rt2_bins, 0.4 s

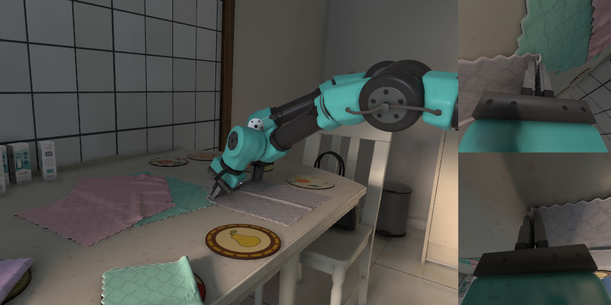R 847 -310 22, 6 0 -100, -97 24 -6, 5. L 895 -85 24, 51 -18 -84, 82 -17 54, 5. Camera 496 779 340, 38 -90 -20, -92 -39 3

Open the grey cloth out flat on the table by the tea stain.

0 129 128 131 128 128 128 187 134 127 135 128 128 128 189
